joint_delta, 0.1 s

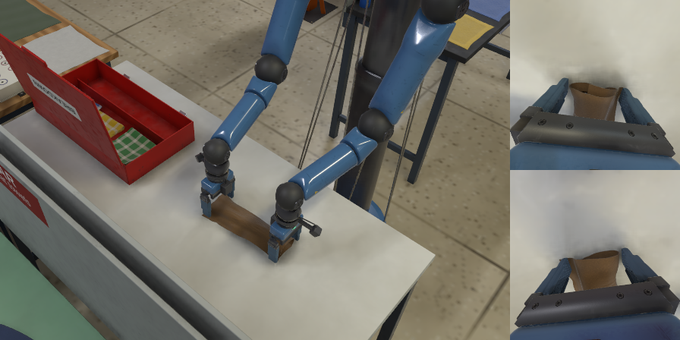R joints -12 23 56 0 -80 -81, 552 -118 15, 0 0 -100, -100 -4 0, 94. L joints -9 19 62 0 -82 -78, 538 140 15, 0 0 -100, 100 4 0, 94. Torso joints 827. Base. Camera 1305 679 1305, -52 -45 -72, -67 74 3

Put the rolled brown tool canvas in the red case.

R500500500500500500492 L500500500500500500492 B500500500
